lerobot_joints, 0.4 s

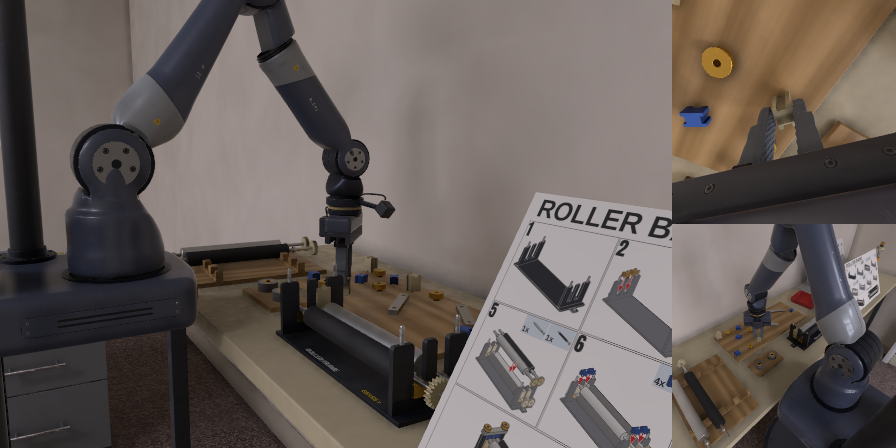R joints 3 43 100 0 37 40, 460 -21 44, -1 0 -100, -68 -73 1, 21. Torso joints 496. Base. Camera -94 -979 337, 48 86 -17, 87 -49 0
{"j1.pos": 3.0, "j2.pos": 43.4, "j3.pos": 100.5, "j4.pos": -0.2, "j5.pos": 36.8, "j6.pos": 40.1, "grip.pos": 19, "t1.pos": 496.5, "forward.pos": 0.0, "left.pos": 0.0, "turn_left.pos": 0.0}

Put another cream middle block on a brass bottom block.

{"j1.pos": 3.0, "j2.pos": 42.5, "j3.pos": 100.6, "j4.pos": -0.2, "j5.pos": 37.5, "j6.pos": 40.0, "grip.pos": 8, "t1.pos": 496.6, "forward.pos": 0.0, "left.pos": 0.1, "turn_left.pos": 0.0}
